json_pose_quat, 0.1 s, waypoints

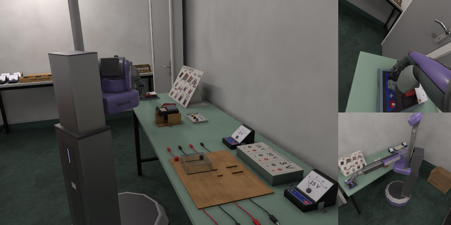R 661 568 46, -1 -1 -100, 88 48 -1, 22, tips 15 29 122, 24 65 122, 6 66 123, -8 30 71, -16 29 61. Base. Camera -778 -1274 606, 67 68 -31, 71 -71 -4
{"arm": {"position": [0.661, 0.568, 0.046], "rotation": [0.001, 0.508, 0.861, -0.007], "gripper": 0.022, "thumb": [0.015, 0.029, 0.122], "index": [0.024, 0.065, 0.122], "middle": [0.006, 0.066, 0.123], "ring": [-0.008, 0.030, 0.071], "little": [-0.016, 0.029, 0.061]}, "base": [0.000, 0.000, 0.000]}

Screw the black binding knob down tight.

{"arm": {"position": [0.662, 0.567, 0.047], "rotation": [0.002, 0.225, 0.974, -0.003], "gripper": 0.024, "index": [0.024, 0.066, 0.122], "middle": [0.007, 0.066, 0.123], "ring": [-0.009, 0.031, 0.076], "little": [-0.018, 0.032, 0.069]}, "base": [-0.001, 0.000, 0.000]}
